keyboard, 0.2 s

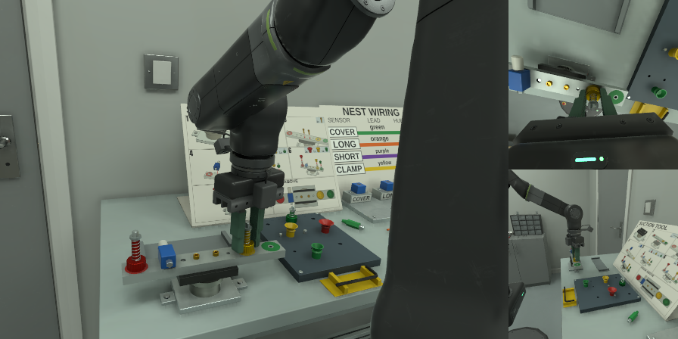R 6 279 505, 0 100 0, 75 0 67, 25. Base. Camera 364, 2 29 96, 100 -7 0

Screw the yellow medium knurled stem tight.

> q4 z15
